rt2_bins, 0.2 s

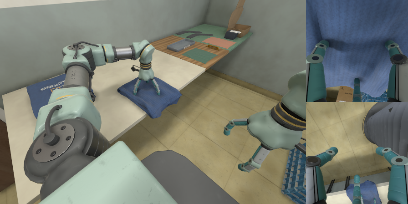R 384 -30 936, 0 3 -100, -67 74 2, 104, tips 0 -61 147, 52 30 147, -51 30 147. L 462 492 821, 0 0 -100, 71 71 0, 142, tips 0 82 147, 71 -41 147, -71 -41 146. Base. Head 45 45. Camera 82 59 1286, 50 50 -71, 71 -71 0

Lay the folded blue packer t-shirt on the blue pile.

0 127 136 126 133 129 117 0 128 118 128 135 132 128 120 132 128 128 128 128 128 128 128 0 128 128 128 128 128 128 128 128 128 128 128 128 128 128
